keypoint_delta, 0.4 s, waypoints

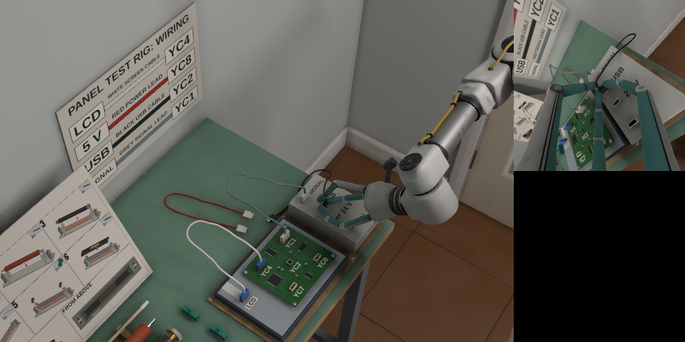R 154 1357 1012, -66 62 43, 54 79 -30, 10, tips 0 -9 200, 12 7 200, -10 4 199. Base. Camera 1437, 0 78 63, 100 0 0

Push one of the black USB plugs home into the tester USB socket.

R500497500504508497494492503t500500500i488497497m511499497 B500500500
